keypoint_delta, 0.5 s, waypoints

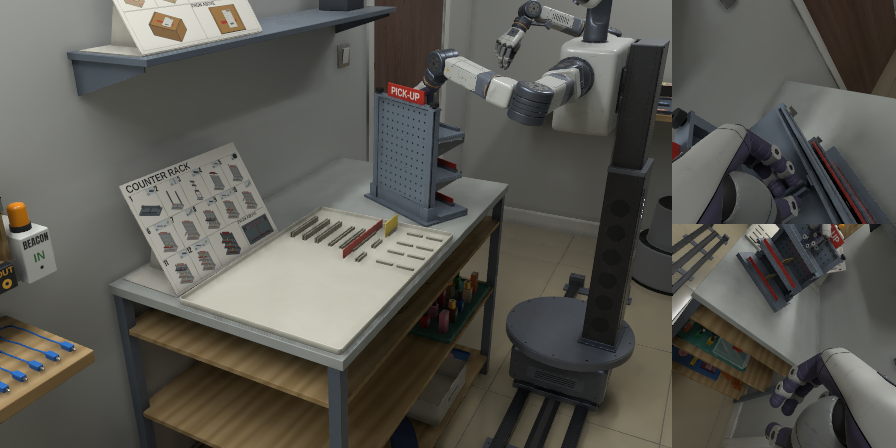R 650 449 2534, -15 98 13, -67 -1 -74, 13, tips 15 32 124, 23 61 125, 6 61 125, -10 40 66, -22 39 59. L 263 514 1965, 2 100 1, 51 0 -86, 5, tips 16 -35 124, 24 -56 125, 4 -55 124, -10 -43 56, -20 -38 54. Base. Camera 791, -1 40 92, 100 2 0

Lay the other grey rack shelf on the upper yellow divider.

R500500500504500503498500497t500500500i500500500m500500500r500500499l500500500 L500510500497501504503501495t506464482i496520490m501513493r500500500l501500500 B500500500
